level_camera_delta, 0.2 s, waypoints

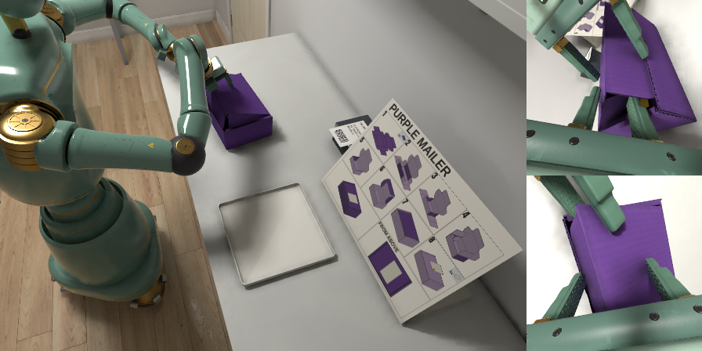R -141 719 897, 21 90 39, 86 -36 37, 84. L -171 716 959, 76 31 -57, -38 93 0, 38. Base. Camera 828, 0 79 62, 100 0 0

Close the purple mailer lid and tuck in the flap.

R500506500500500500501 L483497524498497509499 B500500500
